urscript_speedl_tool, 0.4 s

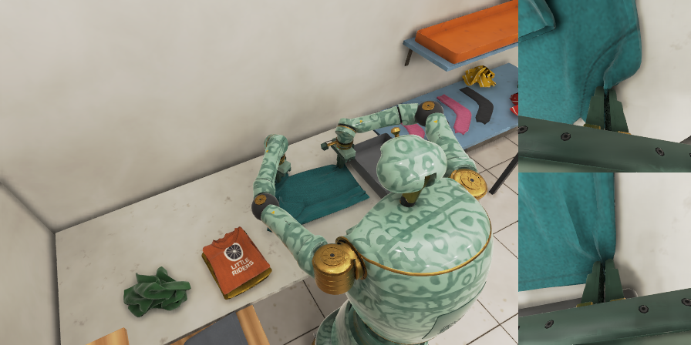R 287 1100 989, 0 100 0, -41 0 91, 5. L 9 1098 919, 1 100 1, -77 0 64, 4. Base. Camera 1914, -5 75 66, 100 6 0

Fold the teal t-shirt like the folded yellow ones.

speedl(in_tool([0.000, -0.001, -0.007, -0.03, -0.01, -0.01]), a=5) # right
rq_move(239) # right
speedl(in_tool([0.000, -0.002, -0.007, -0.03, 0.02, 0.02]), a=5) # left
rq_move(241) # left
set_base([0.000, 0.000, 0.000])
